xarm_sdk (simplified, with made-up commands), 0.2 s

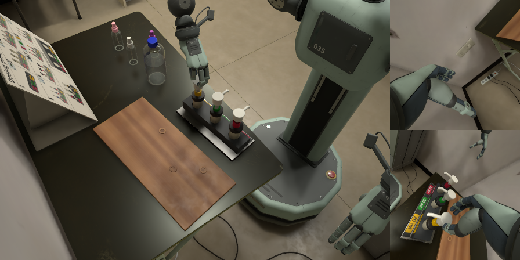R 400 -233 169, 0 -1 -100, 37 93 0, 31, tips 12 18 104, 20 61 105, 6 62 105, -8 34 55. L 486 281 216, 0 0 -100, -100 0 0, 81, tips 13 10 103, 18 -89 104, 3 -89 105, -11 -90 102. Base. Camera 845 209 827, -39 -40 -83, -73 69 1
right.set_servo_cartesian([400.1, -233.1, 169.1, -179.7, 0.2, 158.2])
right.set_gripper_position(327)
right.move_thumb(12.1, 17.8, 104.5)
right.move_index(20.2, 61.3, 105.4)
right.move_middle(5.7, 61.5, 105.1)
right.move_ring(-8.2, 33.8, 55.2)
left.set_servo_cartesian([486.2, 281.0, 216.0, 179.9, 0.0, -90.0])
left.set_gripper_position(850)
left.move_thumb(12.6, 10.3, 103.3)
left.move_index(17.7, -89.0, 104.3)
left.move_middle(3.4, -89.5, 105.3)
left.move_ring(-10.6, -90.1, 102.1)
base.move(0.0, 0.0, 0.0)

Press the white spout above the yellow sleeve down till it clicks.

right.set_servo_cartesian([400.2, -233.1, 168.8, -179.7, 0.2, 158.2])
right.set_gripper_position(421)
right.move_thumb(12.1, 13.1, 104.4)
right.move_index(20.1, 65.4, 105.3)
right.move_middle(5.7, 65.8, 105.1)
right.move_ring(-8.2, 33.8, 54.6)
left.set_servo_cartesian([486.3, 281.0, 215.7, 180.0, 0.0, -90.0])
base.move(-0.1, 0.2, 0.0)
